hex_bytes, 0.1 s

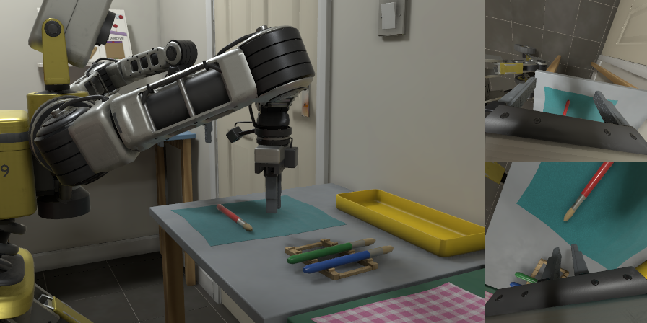R 56 282 972, 0 100 0, 27 0 96, 21. L -145 197 1262, 1 100 0, 92 -1 39, 110. Base. Camera 347, 0 20 98, 100 1 0

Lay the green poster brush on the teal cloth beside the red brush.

77D7858067FE800715CEF800800800800800800000800800800
